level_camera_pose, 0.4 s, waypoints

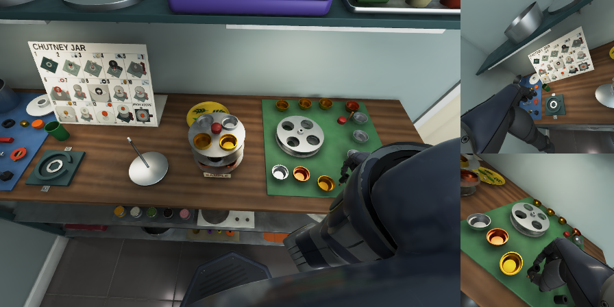R 369 586 293, -14 99 -1, -11 0 99, 4, tips 15 32 124, 16 60 126, 6 44 69, -10 40 61, -21 40 55. L -511 262 208, 0 100 0, 38 0 -92, 96, tips 15 12 123, 21 -106 124, 4 -106 125, -13 -107 122, -28 -104 102. Base. Head -22 57. Camera 656, 0 84 54, 100 0 0
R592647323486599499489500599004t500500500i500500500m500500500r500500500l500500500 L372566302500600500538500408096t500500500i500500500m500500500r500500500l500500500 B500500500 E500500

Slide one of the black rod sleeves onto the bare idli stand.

R575635331486599499490500599000t501507498i501494498m500500496r500500498l500501497
